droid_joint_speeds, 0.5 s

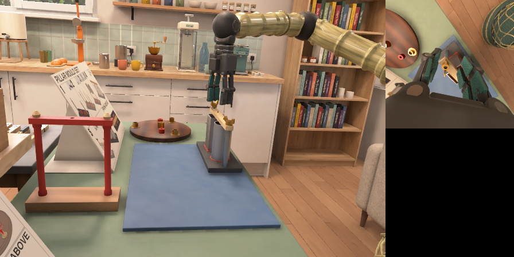R joints 117 43 69 101 109 85 4, 744 -182 188, 0 0 -100, -76 64 0, 48. Torso joints 530. Camera 692 850 378, 13 -95 -28, -99 -15 7

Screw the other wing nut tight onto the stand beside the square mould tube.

[0.03, 0.08, 0.03, 0.21, -0.01, 0.00, -0.25, 0.57, 0.000]
